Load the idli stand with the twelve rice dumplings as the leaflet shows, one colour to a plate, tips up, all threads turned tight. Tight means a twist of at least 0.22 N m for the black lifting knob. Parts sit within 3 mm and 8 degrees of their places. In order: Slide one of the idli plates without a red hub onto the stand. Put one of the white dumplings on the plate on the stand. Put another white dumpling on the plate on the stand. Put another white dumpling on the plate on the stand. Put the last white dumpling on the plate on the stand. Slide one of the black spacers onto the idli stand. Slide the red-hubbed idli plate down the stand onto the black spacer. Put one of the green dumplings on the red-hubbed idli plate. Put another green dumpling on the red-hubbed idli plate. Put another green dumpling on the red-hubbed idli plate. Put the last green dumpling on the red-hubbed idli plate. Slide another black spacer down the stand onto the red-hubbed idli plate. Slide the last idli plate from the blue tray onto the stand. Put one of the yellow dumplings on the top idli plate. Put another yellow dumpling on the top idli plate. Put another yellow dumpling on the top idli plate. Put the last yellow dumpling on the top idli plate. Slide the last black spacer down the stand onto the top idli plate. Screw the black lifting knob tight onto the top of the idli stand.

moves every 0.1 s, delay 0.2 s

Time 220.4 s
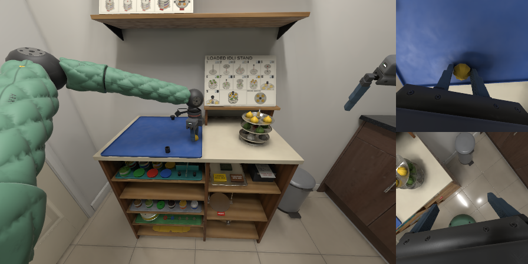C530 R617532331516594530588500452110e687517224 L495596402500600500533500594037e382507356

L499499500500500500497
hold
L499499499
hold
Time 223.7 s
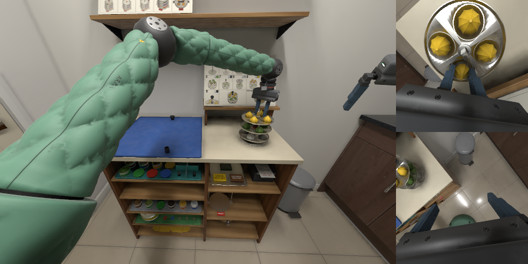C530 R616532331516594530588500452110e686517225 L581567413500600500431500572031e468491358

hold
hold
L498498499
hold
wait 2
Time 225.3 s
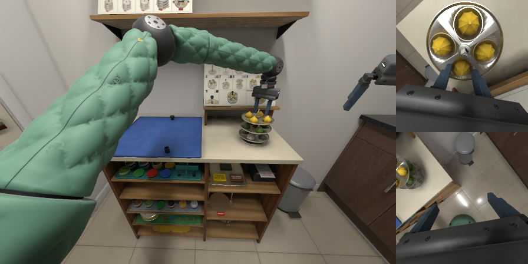C530 R616532331516594530588500452110e686516225 L581561412500600500431500572046e466488357

L468476489498514503500e481495501
L462496487498517503500e476502507
L460507487498518503500e473504507
L461509487498518504497e474505506
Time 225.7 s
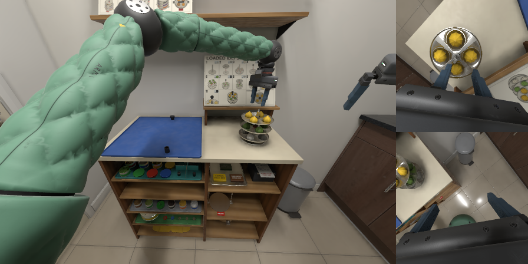C530 R616532332516594530588500452110e686516225 L569552408497600498447500585046e455483356

L460509486498518505496e474506506
L460509485498518504500e474506505
L460509486498518504497e474506504
L460509487499518504500e474505503
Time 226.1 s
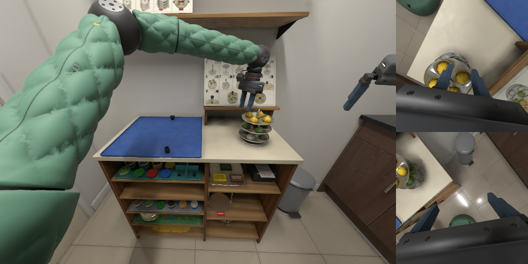C530 R616532331516594530588500452110e686517225 L550557402489599498475500597038e440483357

L461509488499518504497e475505502
L460509487499518505500e475506501
L460509487500517505497e474506500
L461508487501517504500e473505499
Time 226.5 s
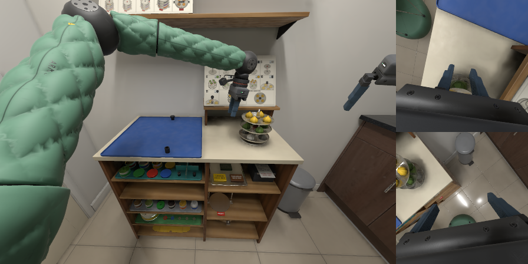C530 R616532331516594530588500452110e686517225 L535561397483599500499500600035e426483356

L461508487500518504500e472505499
L461509488500518504500e473506498
L461509488501518504500e472507497
L461509488502518504500e471507496
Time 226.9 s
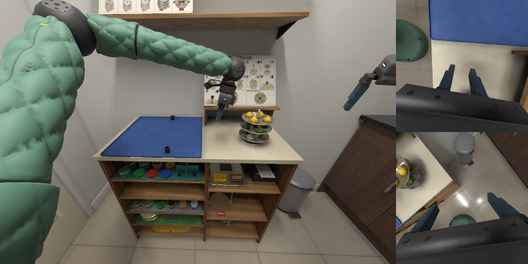C530 R616532331516594530588500452110e686517225 L518566392478597506526500596032e411484354

L461509488502518504500e470507494
L461509488502517504500e470508493
L461509489502517504500e469509493
L462508489502518505500e469508492
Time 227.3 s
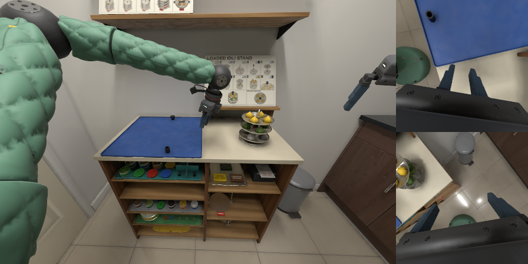C530 R617531332516594530588500452110e687517225 L499571387475595517554499584032e395486350

L462508488503518505500e469509490
L463508489505517505500e469509488
L464508490506516505500e470509488
L465507490506516505500e469510487
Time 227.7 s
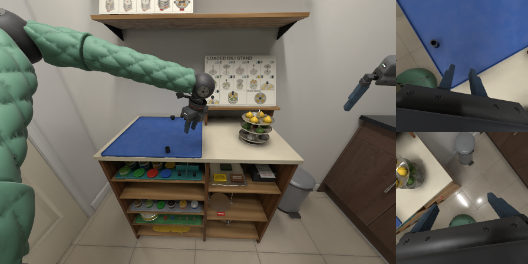C530 R617532332516594530588500452110e687517225 L485574383475593527573500569032e380489344

L466507491507515506500e470511486
L467507491508515506500e469515486
L469507491508515505500e464529490
L472509492508514504500e464534491
